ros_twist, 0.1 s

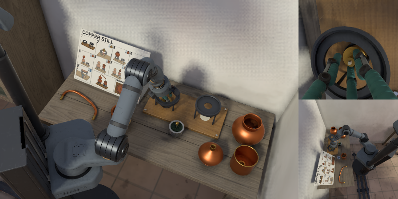R 575 323 784, 34 16 -93, -5 -98 -19, 31. Base. Camera 171 -600 2121, 18 57 -80, 95 -30 1

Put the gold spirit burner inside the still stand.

twist: {linear: {x: 0.000, y: 0.000, z: 0.030}, angular: {x: 0.00, y: 0.00, z: 0.00}}
gripper: {position: 0.039}
cmd_vel: {linear: {x: 0.000, y: 0.000}, angular: {z: 0.00}}
